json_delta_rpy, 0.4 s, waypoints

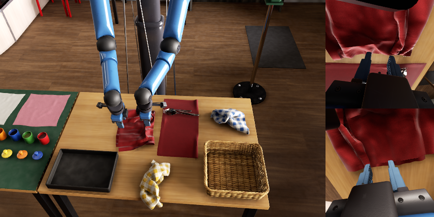R 525 -73 75, -23 0 -97, 97 0 -23, 37. L 501 60 75, -23 0 -97, -97 0 23, 37. Base. Camera 1457 268 1156, -69 -9 -72, -10 99 -3

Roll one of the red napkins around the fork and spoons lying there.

{"right": {"position": {"x": 71.7, "y": 14.0, "z": 34.9}, "rotation": {"roll": 0.3, "pitch": -11.0, "yaw": -0.1}, "grip": 0.44}, "left": {"position": {"x": 67.0, "y": 10.9, "z": 33.9}, "rotation": {"roll": 0.0, "pitch": -11.2, "yaw": 0.0}, "grip": 0.47}, "base": {"forward": -0.1, "left": -0.1, "turn_left": 0.0}}
